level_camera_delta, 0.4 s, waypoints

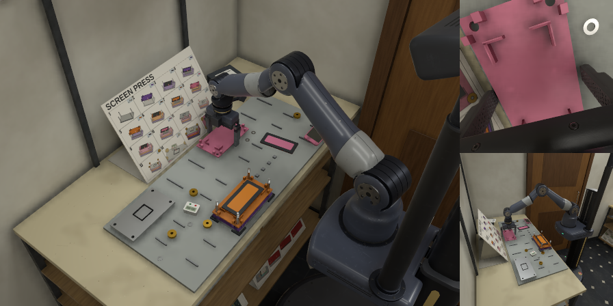R -31 1125 1213, 0 100 0, 80 0 -59, 110. Base. Camera 1153, 0 71 71, 100 1 0

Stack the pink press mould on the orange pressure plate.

R500500500500500500481 B500500500
